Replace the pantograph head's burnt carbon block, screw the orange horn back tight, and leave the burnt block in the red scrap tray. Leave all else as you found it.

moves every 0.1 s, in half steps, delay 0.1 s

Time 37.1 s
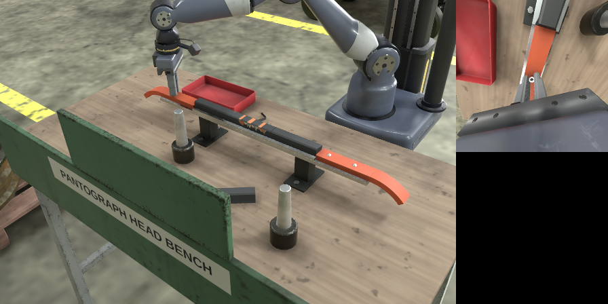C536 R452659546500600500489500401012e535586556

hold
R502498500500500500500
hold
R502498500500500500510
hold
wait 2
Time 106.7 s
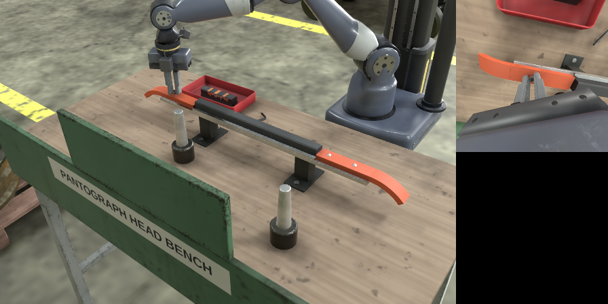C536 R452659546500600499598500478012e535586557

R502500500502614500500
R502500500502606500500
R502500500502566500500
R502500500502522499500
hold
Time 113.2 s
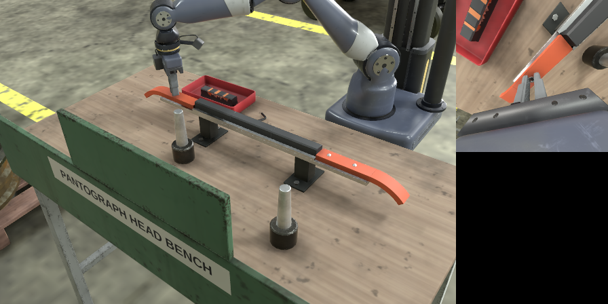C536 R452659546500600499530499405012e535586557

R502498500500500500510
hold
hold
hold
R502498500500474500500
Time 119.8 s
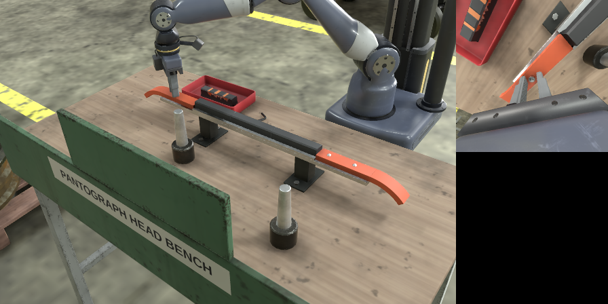C536 R452659546500600500530500405022e535587556

R502498500498410500500
R502498500498390500500
R501498502500386500500
R502498500500386500500
R502498500498386500500
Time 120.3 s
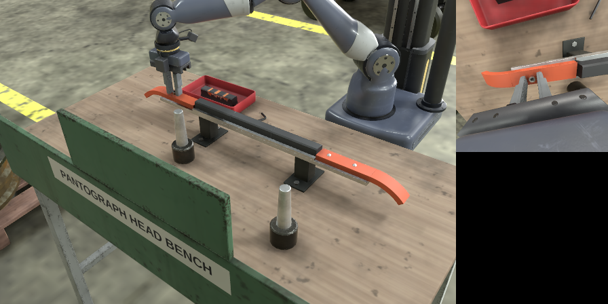C536 R452659546500600500589500453022e535587557

R502498500498388500500
R502498500500388500500
R502500500500386500500
R502500500498386500500
R502498500498388500500
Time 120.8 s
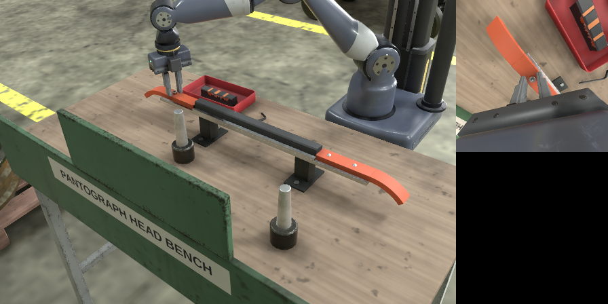C536 R452659546500600500583500556022e535586557

R502498500500388500500
R502498500500388500500
R502498500500386500500
R502498500500386500500
R502498500500388500500
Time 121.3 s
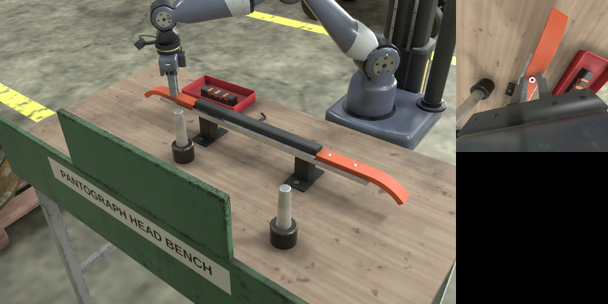C536 R452659546500600500490500599022e535586557

R502500500500386498500
R502500500500386498500
R502498500498388500500
R502498500498388500500
R502498500500388500500
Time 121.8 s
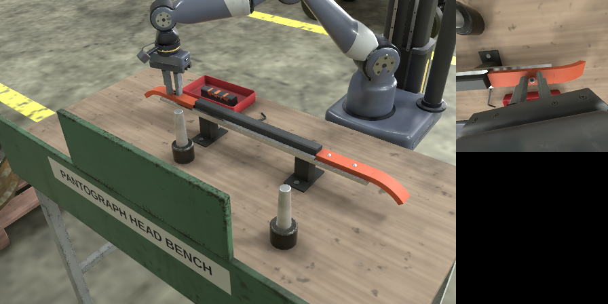C536 R452659546500600500408500538022e535587557

R502498500500394500500
R502498500500436500500
R502498500500476500478
hold
hold
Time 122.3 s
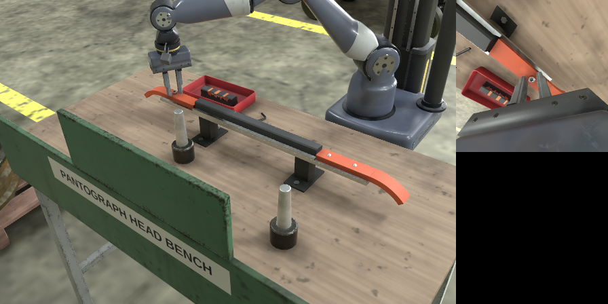C536 R452659546500600500405500467021e535587556

hold
R502500500500510500500
R502500500500548500500
R502500500500590502500
R502500500500610502500
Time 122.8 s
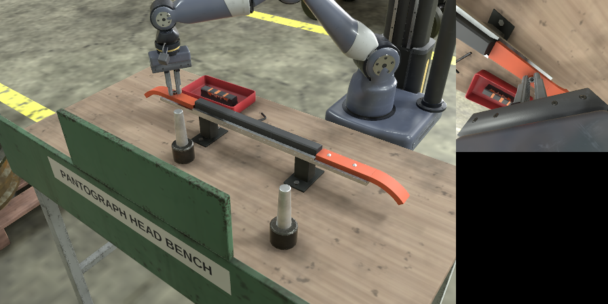C536 R452659546500600500402500483012e535587557

R502500500502614500500
R502500500502612500500
R502500500502614500500
R502500500501614502500
R502500500501614502500
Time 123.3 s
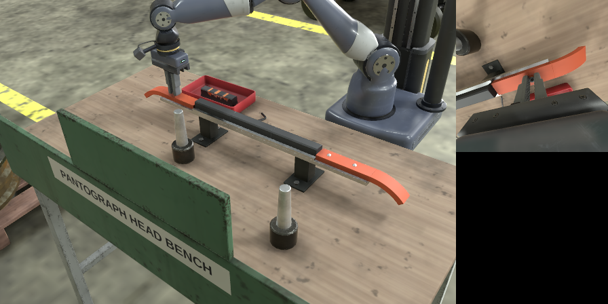C536 R452659546501600500436501577012e535587557

R502500500502612500500
R502500500502614500500
R502500500502614500500
R502500500502614500500
R502500500502614500500
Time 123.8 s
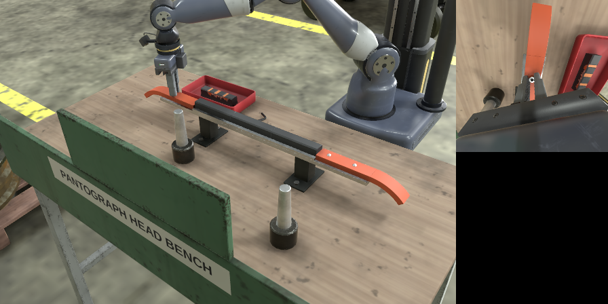C536 R452659546500600499538501592012e535587557

R502500500502614500500
R502500500502612500500
R502500500502612499500
R502500500502614499500
R502500500502614500500
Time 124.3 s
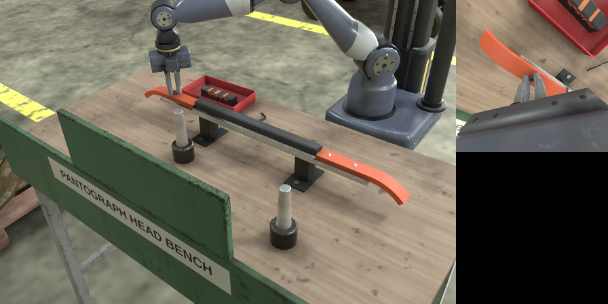C536 R452659546500600499599500510012e535586557

R502500500502614500500
R500500500502612500500
R500500500502612500500
R500500500502606500500
R500500500502566500500
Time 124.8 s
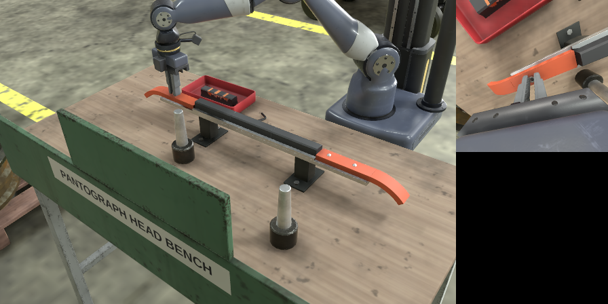C536 R452659546500600500557500418012e535587557

R500500500500524500500
hold
hold
R502500500500500500512
hold
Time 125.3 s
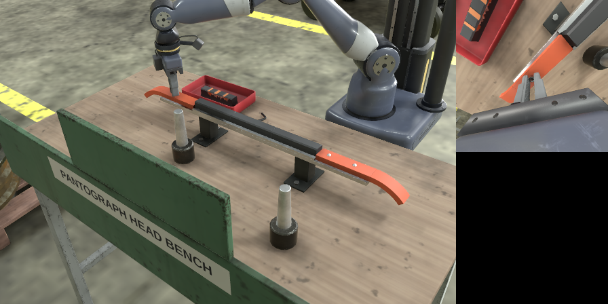C536 R452659546500600500530500405012e535587557

hold
hold
R502494500
R502486500
R504476501500498502500
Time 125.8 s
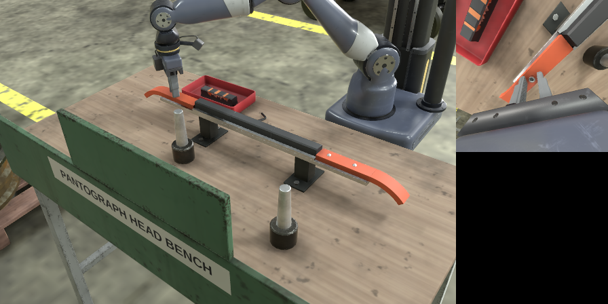C536 R452659546501600500530500405024e535587557

R506466500500492502500
R516464500500476500500
R531470499500456500500
R548484499500434500500
R558498498500414500500
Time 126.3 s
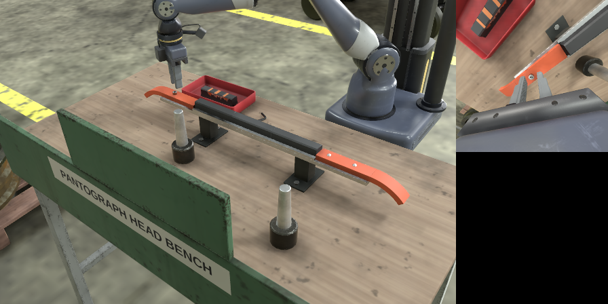C536 R454652546500600500543500410024e539582557

R565512497500404500500
R566520498499402498500
R566524498499400498500
R566526498500400500500
R566528498500400500500
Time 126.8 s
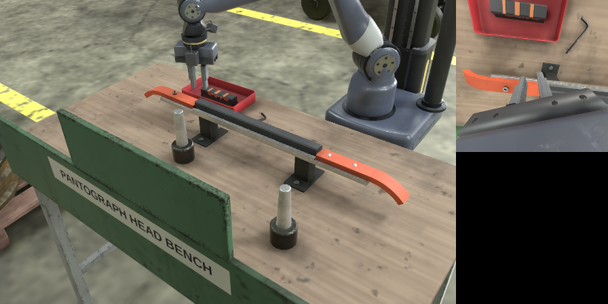C536 R472655545500600500598500481024e552571558

R566530498500400498500
R565530497499402498500
R566528498498402500500
R566528498500400500500
R565528497500400500500
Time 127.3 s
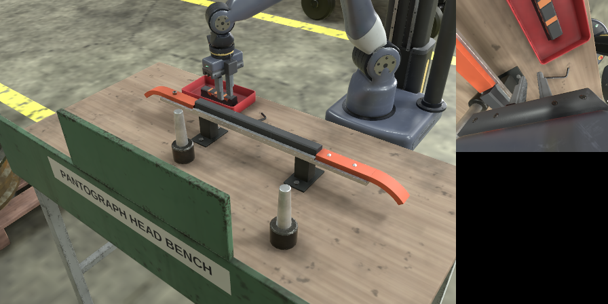C536 R490664544500600500573500569024e564565558

R565530497499402498500
R565530497500402498500
R558526498500410500500
R550522498500424500500
R537516499500446498500
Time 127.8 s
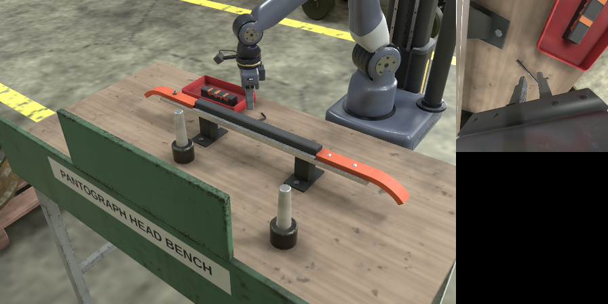C536 R507672543500600500490500599024e573561559

R523510499500466498500
R510504500498482500500
R504502501498492500500
R502500500
hold
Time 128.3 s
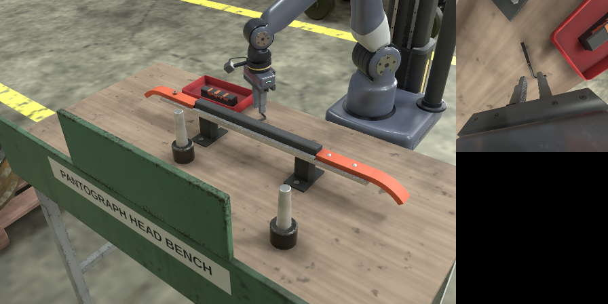C536 R513675543500600500460500592024e575560559

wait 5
R500500500
R498502500
hold
hold
hold
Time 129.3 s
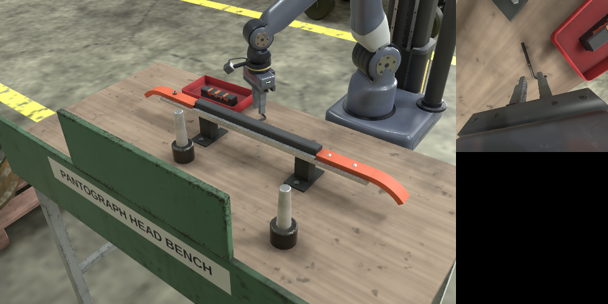C536 R513675543500600500460501592024e575561559

R502508500
R502520500
R500532500
R500538500500500500491
R502532500
R502522500
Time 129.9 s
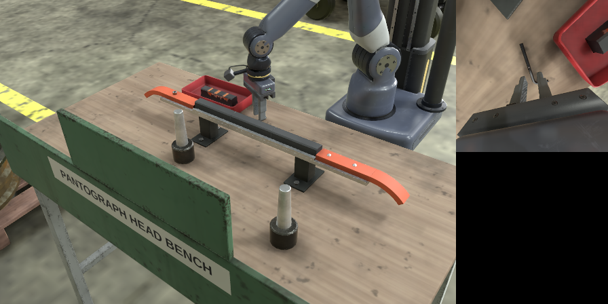C536 R513681543500600500460501592019e570562557

R500514500
R500508500
hold
hold
R500504500500500500485
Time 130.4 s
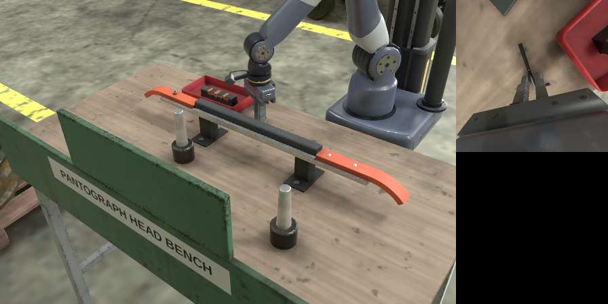C536 R513684543500600500460500592015e568563557

R500502500
R500500500
hold
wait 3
R500494500
R500486500
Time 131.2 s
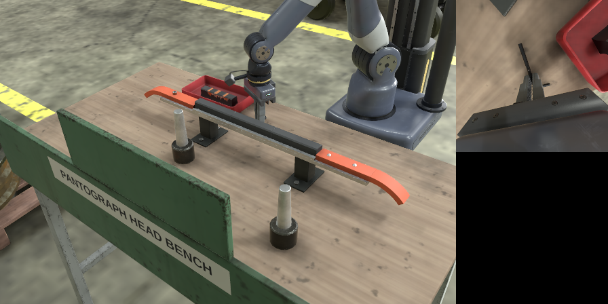C536 R513684543500600500460500592006e569563557

R498472501
R494460500498502500500
R484444498493504496500
R472430497487504495500
R455420497482506491500
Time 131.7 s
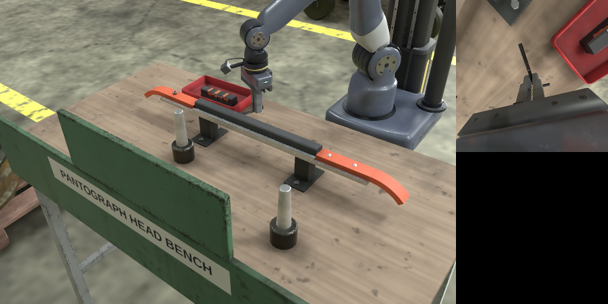C536 R510673542502600496462504592006e573561559

R441416496474510489500
R428422492468512488500
R416430491464514487500
R405450491458516487500
R395466490453516488500
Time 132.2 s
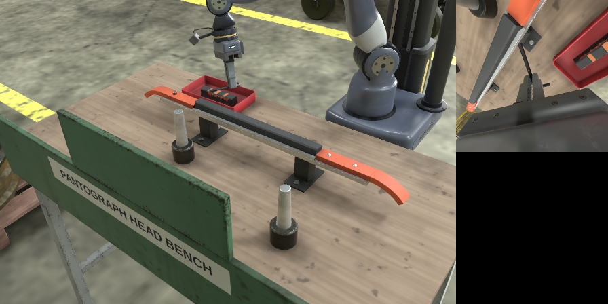C536 R491652541510594468473534590006e566564563

R385478490449518489500
R383486491447520489500
R381488491447520491500
R381490491448520493500
R403496492458516496500
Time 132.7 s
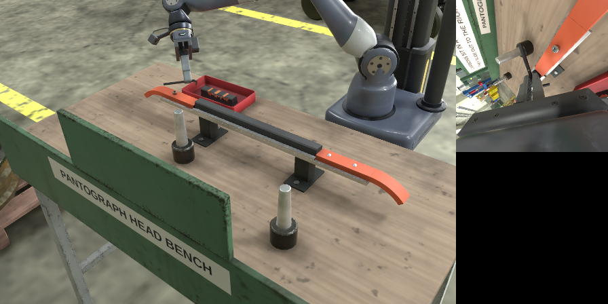C536 R460646539510567427492574567006e539582572

R433502496467512498500
R464502497482508500500
R484502498492504500500
R494500499
hold
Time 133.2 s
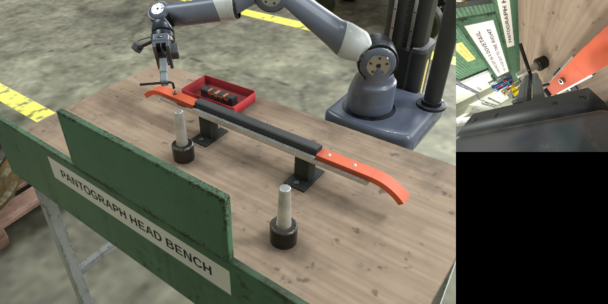C536 R447647538505550414497587550006e526598577

R502498499500502500500
hold
hold
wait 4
R504498499
hold
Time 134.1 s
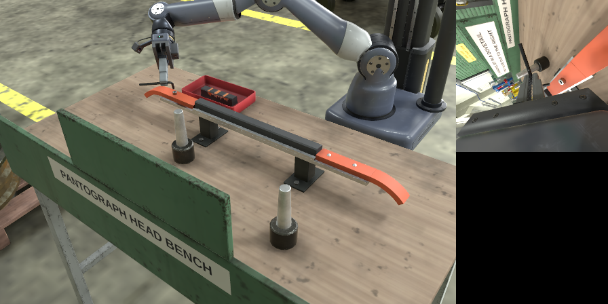C536 R446647538504550414498587550006e526598577

hold
hold
R502502500
R502508500
R502516499
R502520499
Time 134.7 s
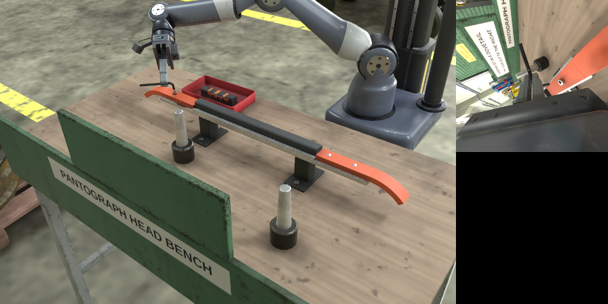C536 R447647538504550414498587550006e526598577

R504518501
R503514505
R501506511
R501498515
R501494515
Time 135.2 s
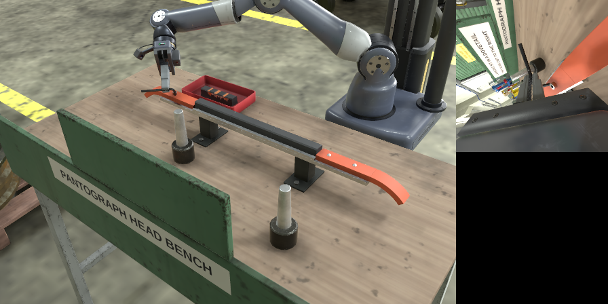C536 R447652539504550414498587550006e525600577

R502494517
R501494519
R502494517500498500500
R501488511498496500500
R501484504497492497500
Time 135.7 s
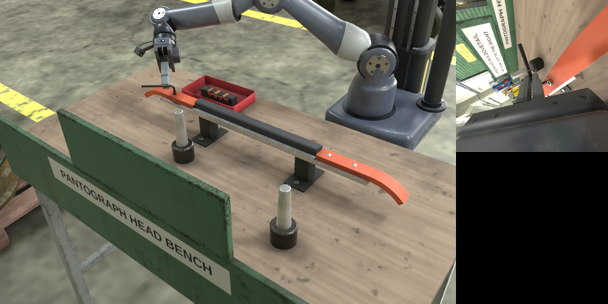C536 R447651542504550413498587550005e525600579

R501486502495490497500
R501490502493490496500
hold
R504496501498498500500
R504496499
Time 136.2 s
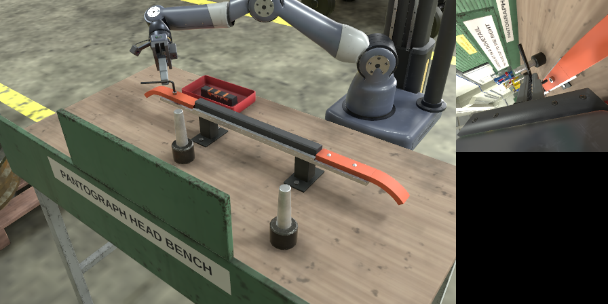C536 R446649543512546412497589546005e522607580

hold
hold
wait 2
R501500504498500500500
R500500506494500499500
R502502509
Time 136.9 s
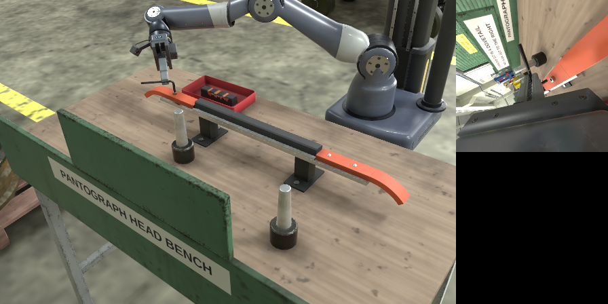C536 R447648544512545412497589545005e522607580

R501504511
R500506506
R501508502500502500500
R502506500500510500500
R503504503502518500500
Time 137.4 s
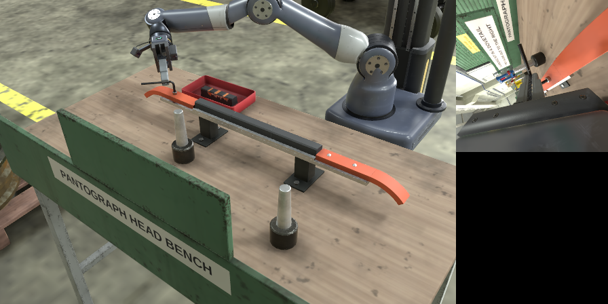C536 R446650545512543410498590543005e521609581

R503502505502524500500
R502498507500526500500
R502498507500528500500
R503498505502528499500
R505500505502522499500
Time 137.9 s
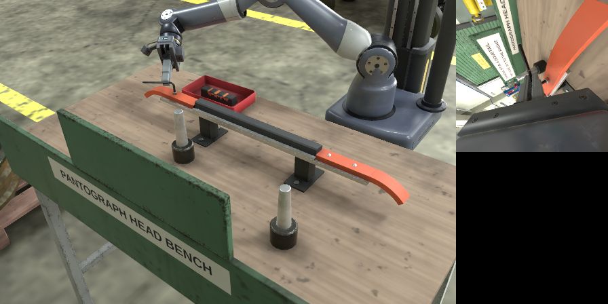C536 R446651547492542410507591542005e529596582

R505500503500516498500
hold
R504500501
hold
hold
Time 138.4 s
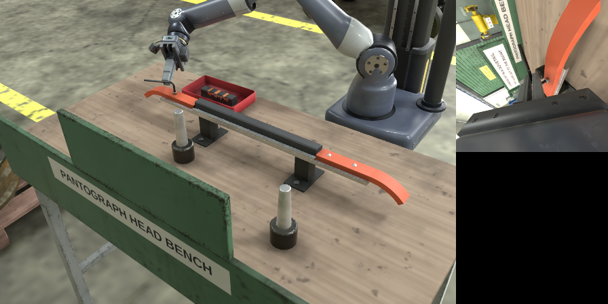C536 R446651547481543412512590541005e533590581

hold
R504502501500502500500
R504504501500508500500
R504504501500514498500
R503506503502520499500
R505506503502524499500
R505506503502526499500
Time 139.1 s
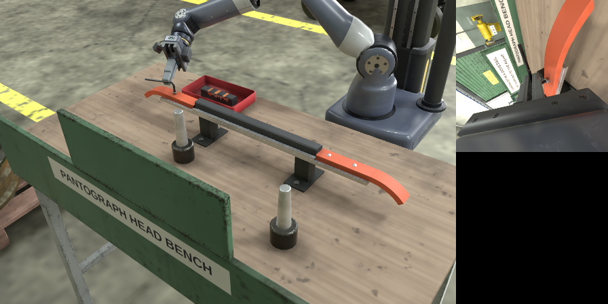C536 R446651548473543414515590540005e536587581

R505506503500526498500
R507506504500528498500
R507506504500526498500
R507506504500520498500
R506506501501514496500
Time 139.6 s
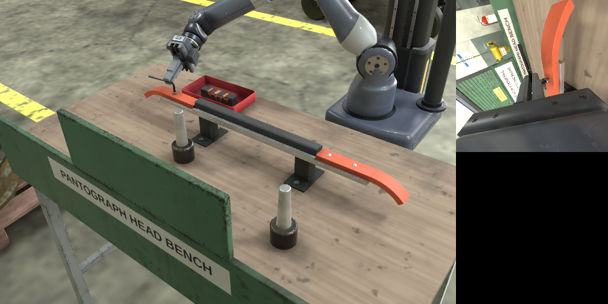C536 R447651549454542422523591535005e543579579

hold
hold
R504506499500500498500
R502504499500494498500
R501504496500486498500
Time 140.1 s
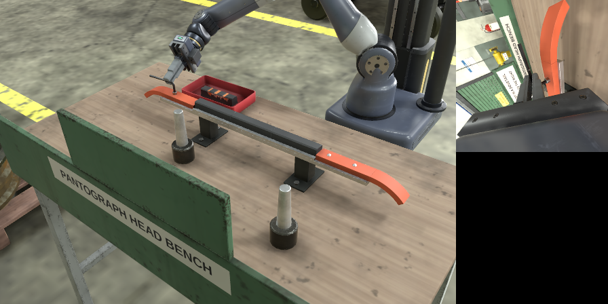C536 R447651549450543425525590535005e545578578

R501500496500482498500
R501492496500486498500
R503486497500492500500
R502482499
R504478499
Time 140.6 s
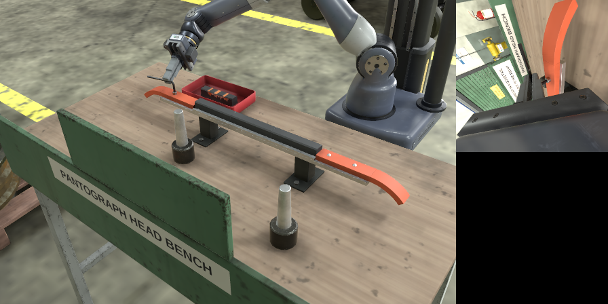C536 R447650549460544420522590538005e542581579

R515484498510504494500
R528496495524510487500
R551510492541516475500
R572520491556522464500
R582526492562526460500
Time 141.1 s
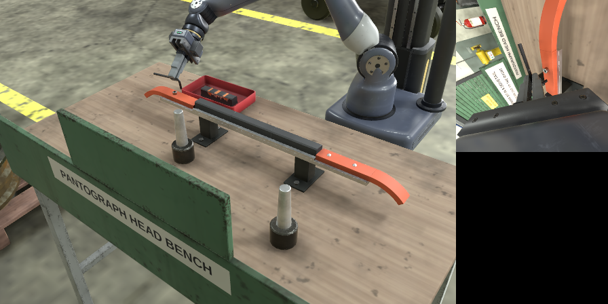C536 R453648547460561431535579550005e550573575

R586534493561528455500
R588538495555530452500
R588538493551536451500
R587536491540544456500
R583534488525552465500
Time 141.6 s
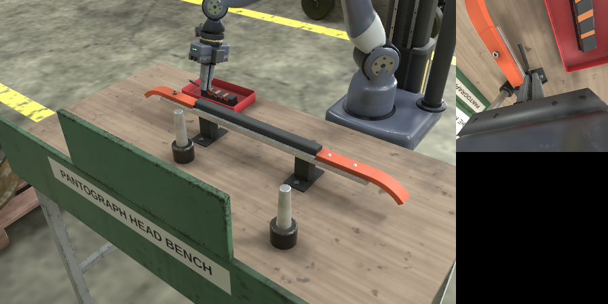C536 R476657545484597483574523563005e563565562

R582534485514564477500
R577532482507574487500
R575530481501580494500
R573530481500582498500
R571530479500582500500
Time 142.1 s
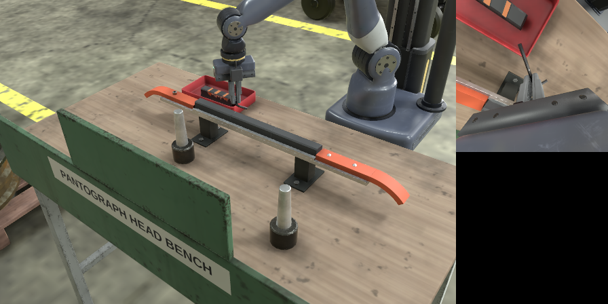C536 R498667540500600499600500508005e568563557

R569530480500582500500
R562530482500574500500
R551532486500560500500
R533534492500538498500
R517532496500518498500
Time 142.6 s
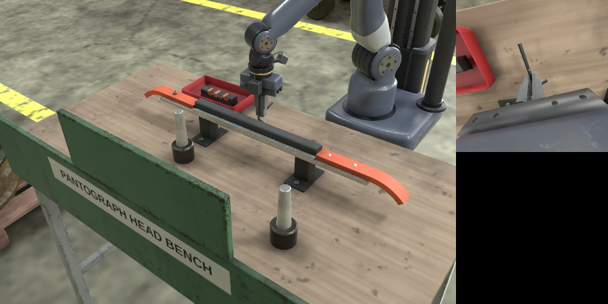C536 R515676535500600500581500441005e575561556

R506526500500506500500
R500520500
R500518502
R502522500
R502520500
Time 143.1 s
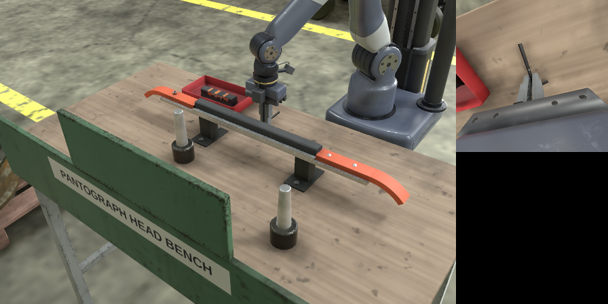C536 R517682535500600499576499435006e572562555

R502514500502500499514
hold
R500506502
hold
hold
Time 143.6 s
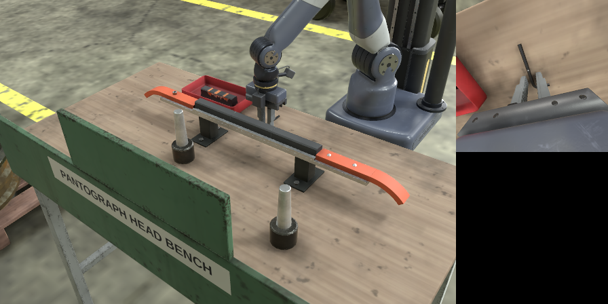C536 R517684534501600500576499434020e570563554

hold
R500496502
R500486502
R503470503
R509456504500500500540
R520442509500500500540
R530434514500500500540
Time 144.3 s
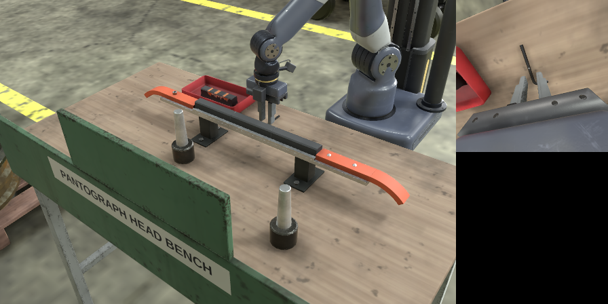C536 R518678535500600500576500435026e575561556

R531438516500500500535
R527448515
R520464509
R513478505
R505490503
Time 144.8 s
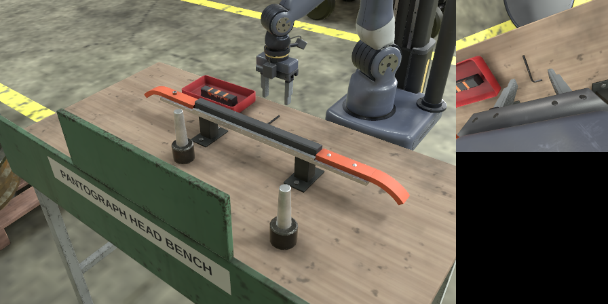C536 R526663538500600500576500435070e592557562

hold
hold
R500500500
hold
hold
R498500500
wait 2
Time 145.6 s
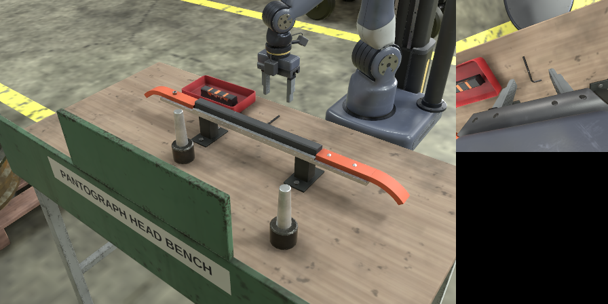C536 R526662539500600500576500435070e593557562

hold
hold
hold
hold
hold
